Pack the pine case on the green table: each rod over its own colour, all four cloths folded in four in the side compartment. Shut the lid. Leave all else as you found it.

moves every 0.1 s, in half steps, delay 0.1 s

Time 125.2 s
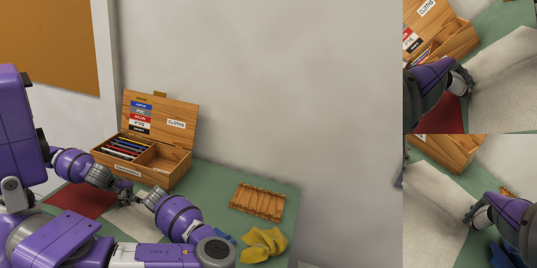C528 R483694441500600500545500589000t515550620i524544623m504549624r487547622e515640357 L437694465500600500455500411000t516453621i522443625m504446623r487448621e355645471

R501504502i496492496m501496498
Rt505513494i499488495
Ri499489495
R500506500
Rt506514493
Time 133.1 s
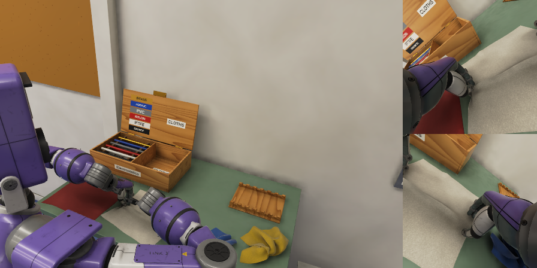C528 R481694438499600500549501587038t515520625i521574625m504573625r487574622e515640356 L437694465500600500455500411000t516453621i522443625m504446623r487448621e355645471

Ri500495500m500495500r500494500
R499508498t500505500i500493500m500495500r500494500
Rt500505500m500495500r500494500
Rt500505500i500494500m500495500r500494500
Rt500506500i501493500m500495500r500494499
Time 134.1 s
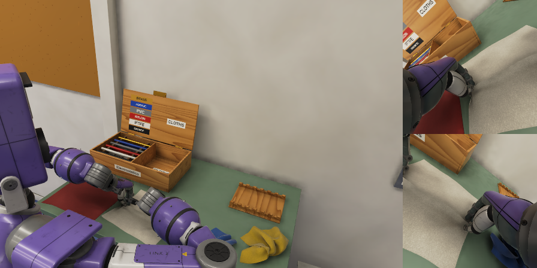C528 R481694438499600500549501587010t515533625i521557626m504558625r487556622e515640356 L437694465500600500455500411000t516453621i522443625m504446623r487448621e355645471

Ri500495500m500495500r500495500
Rt501506500i500494499m500495500r500495500
Rt501502499i500494498m500494499r500496500
R503508500m500494499
Rt501507498i499496499m501498499
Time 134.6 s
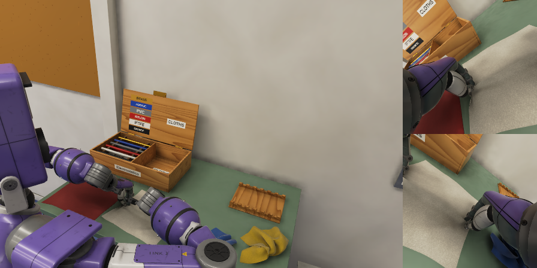C528 R481694438499600500549500587000t514537625i522551626m503552626r487548622e515640356 L437694465500600500455500411000t516453621i522443625m504446623r487448621e355645471

Rt501513497i499494498m501499499
Rt501517495i499492497m501498498
Ri499492497
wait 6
R501498502 L500498500
R503490503 L500488500
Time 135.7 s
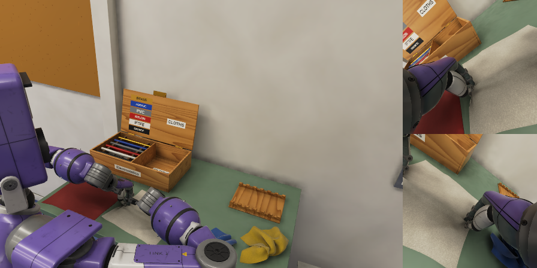C528 R481694438499600500549501587000t514538625i522551626m504551625r487547622e515640356 L437694465500600500455500411000t516453621i522443625m504446623r487448621e355645471

R503484503 L500482500m500505499
R501480502 L500480500
R501480502 L499480498r500501500
R500480503 L499480498t503488494i498512495
R500480503500498497500 L500480500
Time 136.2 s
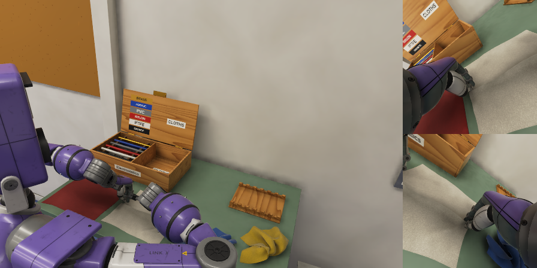C528 R481689438499600500549501587000t514538625i522551626m504551625r487547622e515639356 L436689465500600500455500411000t515449620i522445624m504449624r487448621e355643472

R501484502 L500484500t500507505i499502501m500502502r500504500
R501492502500500500500 L500492500i500503501m500501502r500501500
Li500505500
L500500500t501501500i500506498m500501499r500498500
hold
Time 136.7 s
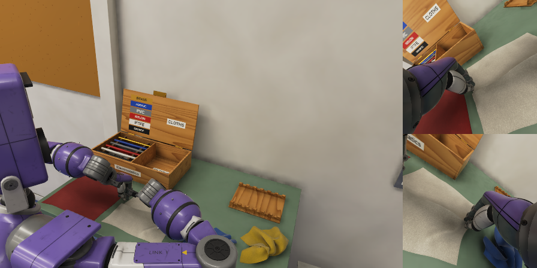C528 R481687439500600500549500587000t514538625i522551626m504551625r487547622e515638356 L436687465500600500455500411000t515453624i521444627m504450626r487450621e355642472

hold
Lt500499500
Lt500501500
Li499504499
Lt500501500
hold
Li500504499
hold
Lt500501500
Li500503499
Lt500504500i500500499m500497500r500497500
L503502500t499515502i501491500m499492501r500488501
L503504500t499524502i500485501m499481502r500483501
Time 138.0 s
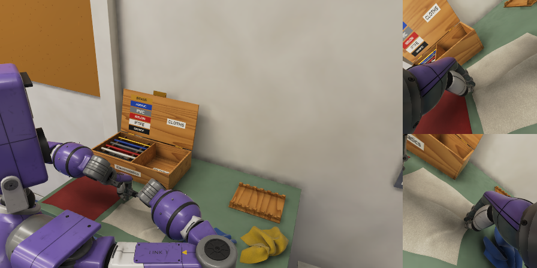C528 R481687439500600500549500587000t514538625i522551626m504551625r487547622e515638356 L436687465500600500455500411000t515453622i522445626m504450625r487448621e355642472

L504504499498502501500t499525501i499484500m500479501r500482500
L504504499i499487499
L503504500i499493499m501491499r500492499
L503504500t501502500
L503504500
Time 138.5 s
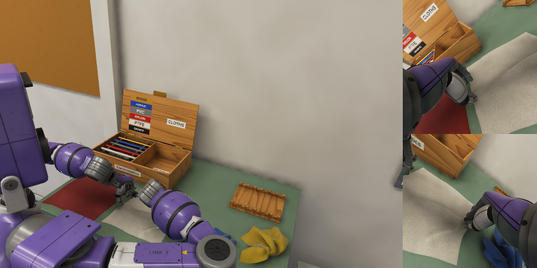C528 R481687439500600500549500587000t514538625i522551626m504551625r487547622e515638356 L437688465499600499454499411039t514481624i521426626m504427626r487427622e356642472

L503504500500502500500i500501500m500500499
L504504502m500501500
L503504500497500500500t500500501
L502508499
L500510500500500500500
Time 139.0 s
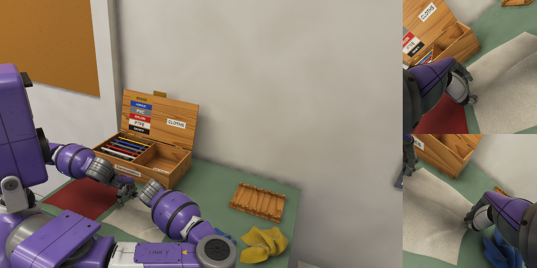C528 R481687439500600500549500587000t514538625i522551626m504551625r487547622e515638356 L438689465499600499454498411040t515481624i521426626m504426625r487425621e356643472

L500512500
L500514500
L500514500
L500510500
hold
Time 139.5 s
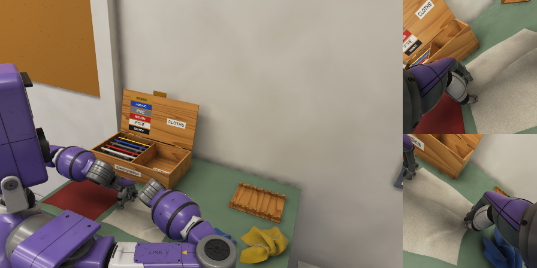C528 R481687439500600500549500587000t514538625i522551626m504551625r487547622e515638356 L438692465499600498454498411040t515481625i521426626m504426625r487425621e356645471

hold
hold
L500502500
L500506500
L500508500
L500508500
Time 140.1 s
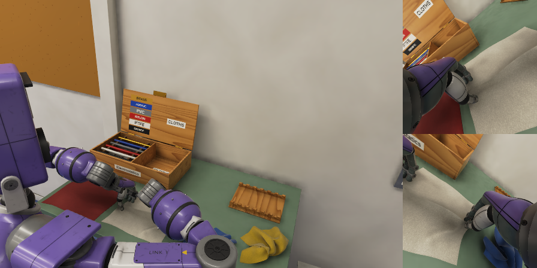C528 R481687439500600500549500587000t514538625i522551626m504551625r487547622e515638356 L438693465499600499454498411040t515481625i521426626m504426625r487425621e356645471

L500508500
L500510500
Li500499500m500499500
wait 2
Li500498500m500498500
L499508498500500500500
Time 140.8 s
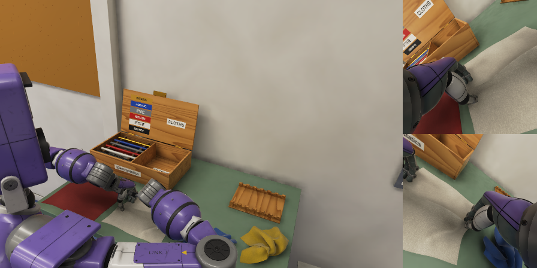C528 R481687439500600500549500587000t514538625i522551626m504551625r487547622e515638356 L438694465500600499454499411040t515481625i521427625m504427625r487425621e356646471

hold
Lm500499501
L500508500501500502500t501500500m500499501
hold
hold
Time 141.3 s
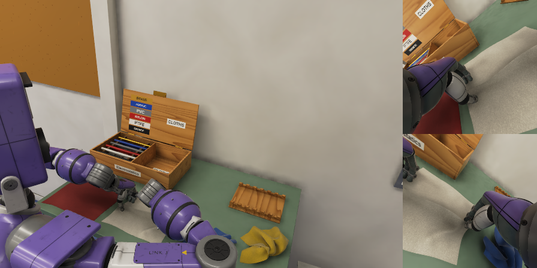C528 R481687439500600500549500587000t514538625i522551626m504551625r487547622e515638356 L438694465500600500454500411040t514481625i521426625m504426625r487425621e356646471

Lt501496499i500502500m500503500r500503500
Lt501494500i500504500m500505500r500505500
hold
Li500504500m500505500r500505500
Lt500496500i500504500m500505500r500505500
Lt500495500i500504500m500505500
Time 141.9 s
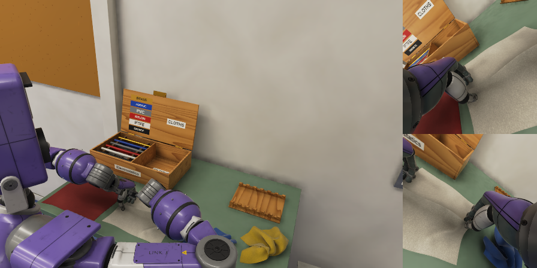C528 R481686439500600500549500587000t514538625i522551626m504551625r487547622e515638356 L438694465500600500453500411032t515477625i521430625m504431625r487431621e356646471

L498508501i500504500m500505500r500504500
Lt500494500i500504500m500505500r500504500
L498508501500500500500t500493499i500504500m500505500r500504500
Lt500493499i500504500m500505500r500505500
Lt500492499i500504500m500505500r500505500
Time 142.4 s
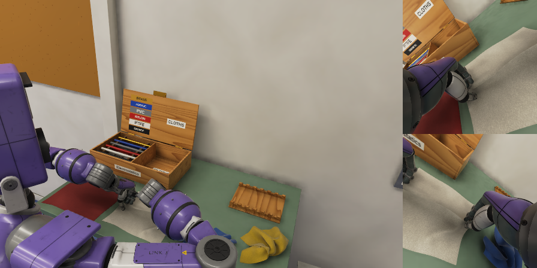C528 R481687438500600500549500587000t514538625i522551626m504551625r487547622e515638356 L438694464500600500453500412022t515474625i521435625m504439625r487438621e356646471

Li500504500m500505500r500505500
Lt500496500i500504500m500505500r500505500
Lt500496500i500504500m500505500r500505500
Lt500496500i500504500m500505500r500505500
Lt500495500i500505500m500505500r500505500
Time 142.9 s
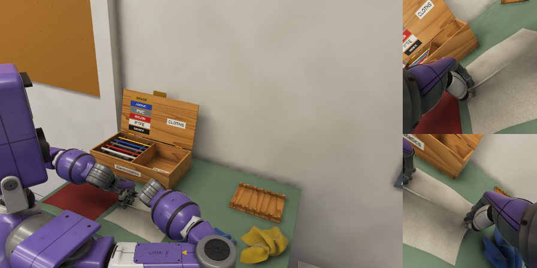C528 R481686439500600500549500587000t514538625i522551626m504551625r487547622e515638356 L438694465500600500453500412009t515467624i521441625m504447625r487445621e356646471

Lt500494500i500505500m500505500r500505500
Lt500493500i500505500m500505500r500505500
Lt500492500i500506500
Lt500495499i500506499m500501499
Li500507498
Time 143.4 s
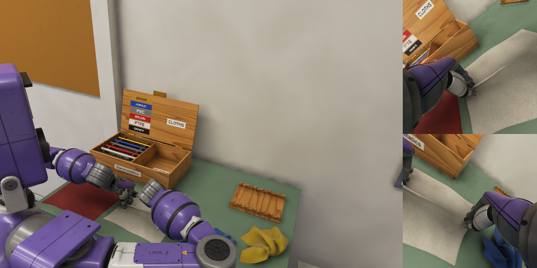C528 R481686439500600500549500587000t514538625i522551626m504551625r487547622e515638356 L438694465500600500453500412002t515466626i521447626m504450626r487452622e356646471

L498508501t501489497i500504498m500504498
Lt501484496i499505498m501505498
Lt501481495i499507498m501506498
hold
hold
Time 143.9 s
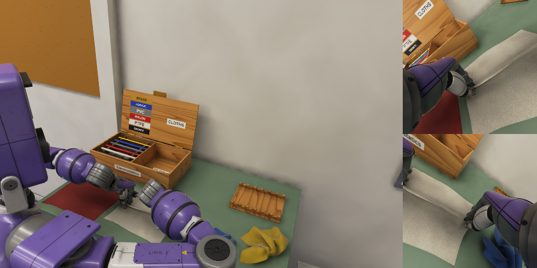C528 R481686439500600500549500587000t514538625i522551626m504551625r487547622e515638356 L438694465500600500453500412000t515464626i521449626m504450626r487453622e356646471

Lt501482494m500507497
hold
hold
Li499507497
hold
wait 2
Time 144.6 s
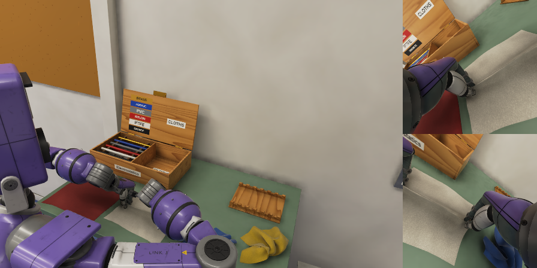C528 R481687439500600500549500587000t514538625i522551626m504551625r487547622e515638356 L438694465500600500453500412000t515464626i521448626m503451626r487453622e356646471

R500496500 L499502498
R501494502 L497498497
R501490502500498500500 L497490497500498500500m501506497
R501488502 L497482497
R501486502500498500500 L496478495500498500500
R501486502500498500500 L497476497500496500500
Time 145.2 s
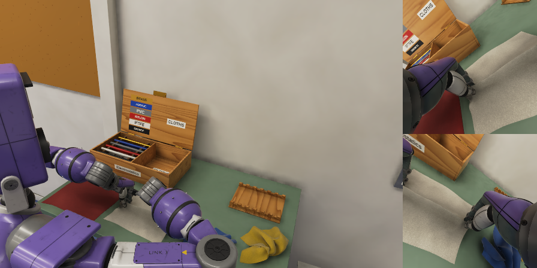C528 R481685439500600500548500588000t514538625i522551626m504551625r487547622e515638356 L438691464500600500454500411000t515463626i521448626m503451626r487453622e356645471

R501486502500498500500 L497476497
R501484502 L499478496
R501478502500498500500 L498474494500498500500
R500474500500496500500 L498468494
R500470500500496500500 L498466494500498500500
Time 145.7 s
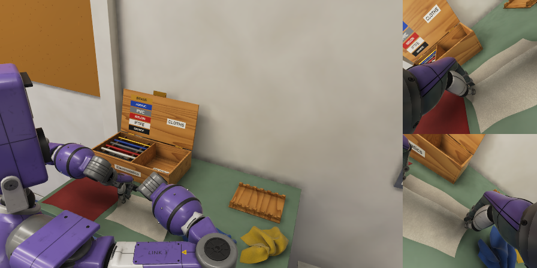C528 R482680439500600500546500589000t514538625i522551626m504551625r487547622e515636356 L437685463500600500456500410000t515463626i521448626m503451626r487453622e357642471

R500468500500496500500 L498464494e507474499
R500466500 L497464493498498501500
R502466499500496500500 L497464493
R500466500 L498464494500498500500
R500466500500496500500 L498464494e502464499
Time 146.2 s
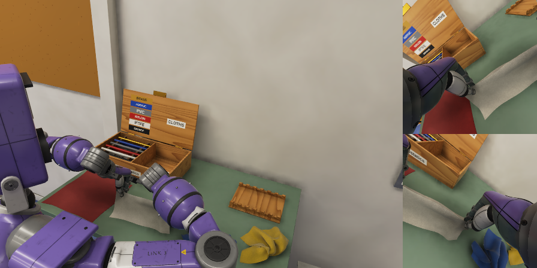C528 R482671439500600500543500590000t514538625i522551626m504551625r487547622e515634356 L436675461500600500458500409000t515463626i521448626m503451626r487453622e358637472

R500466500500496500500 L497466493500498500500e500454497
R500468497 L497466493e502460496
R500474500500498500500 L498472494500498500500e502468496
R500482500 L499480498e502472496
R500490500500498500500 L500488500
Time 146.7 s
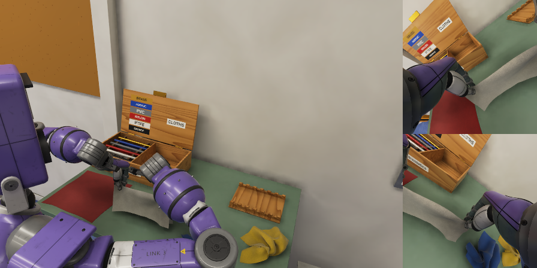C528 R482663439500600500541500591000t514539625i522551626m504551625r487547622e515631356 L436666459500600500459500409000t515462625i520448626m503451626r487453622e358627471

hold
hold
hold
hold
hold
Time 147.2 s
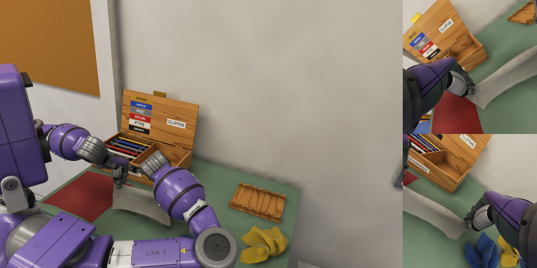C528 R482662439500600500540500592000t514539625i522551626m504551625r487547622e515631356 L436665459500600500460500409000t514462625i520448626m503451626r487453622e358625471

hold
hold
hold
hold
hold
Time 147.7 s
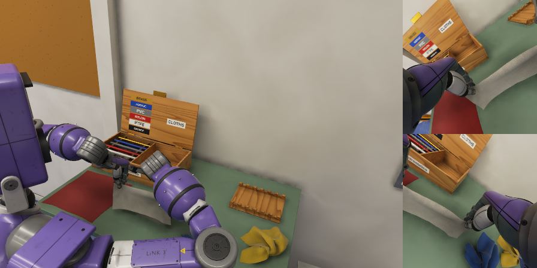C528 R482662439500600500540500592000t514539625i522551626m504551625r487547622e515631356 L436665459500600500460500408000t514462625i520448626m503451626r487453622e358625471

hold
hold
R499504496 L498504494
R498510491 L495510491
R496516488 L494516487
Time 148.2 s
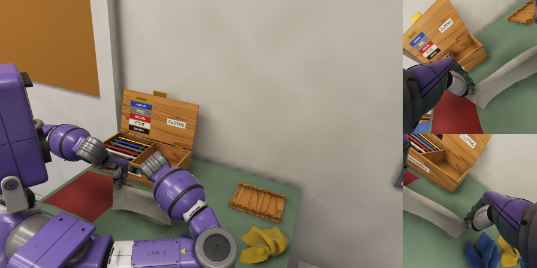C528 R482662438500600500540500592000t514539625i522551626m504551625r487547622e515631356 L435666458500600500460500409000t515462625i520448626m503451626r487453622e358625471

R494520487 L494518487
R499524496 L499520496
R503524507 L505522509
R508520517 L508520519498500501500
R510518522 L509518524
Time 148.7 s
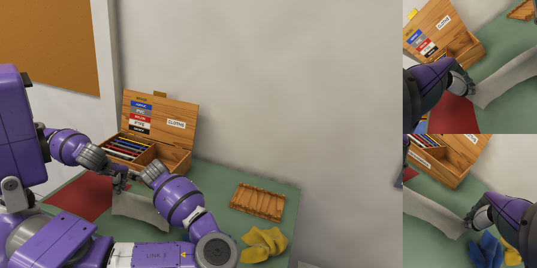C528 R482668438500600500540500592000t514539625i522551626m504551625r487547622e515633354 L435671458500600500460500409000t515462625i520448626m503451626r487453622e359628471

R512516524e500498513 L509516524
R510516522 L510516522
R510516522 L510516522
R509518521 L509518521
R509520521 L508518519
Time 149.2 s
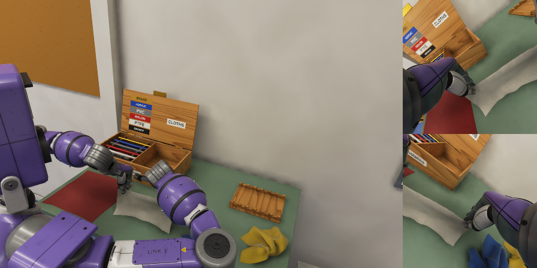C528 R484672444500600500540500592000t514539625i522551626m504551625r487547622e515633357 L438675464499600499460499409000t515462625i520448626m503451626r487453622e358631471

R508520519 L506520521e496504501
R508522519 L508520519
R508520519 L508518519
R509522518 L509520518
R509522518 L508520519
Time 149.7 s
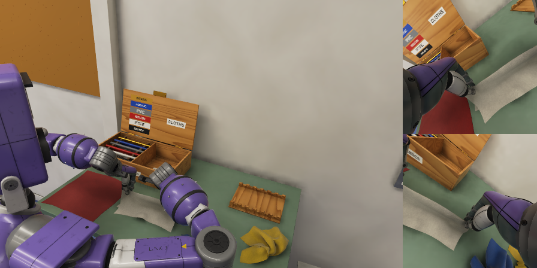C528 R487678449500600500540500592000t514539625i522551626m504551625r487547622e515635361 L440680469499600499460499408000t515462625i520448626m503451626r487453622e358633471

R508522519 L508520519
R508522519 L508520519
R508522519 L509518518
R509522518 L508518519
R509522518 L508518519
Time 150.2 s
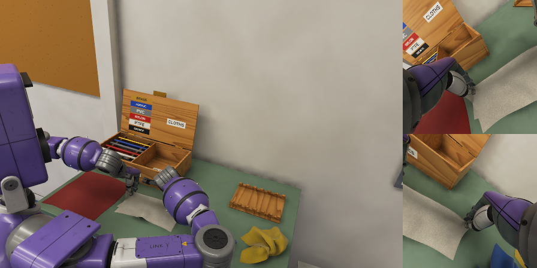C528 R489684454500600500540500592000t514539625i522551626m504551625r487547622e515638364 L443686474499600499460499409000t515462625i520448626m503451626r487453622e359637471

R508522519 L507518518
R507522518 L507518518
R508520517 L508518517
R507516515 L508514514
R506512511 L506510511
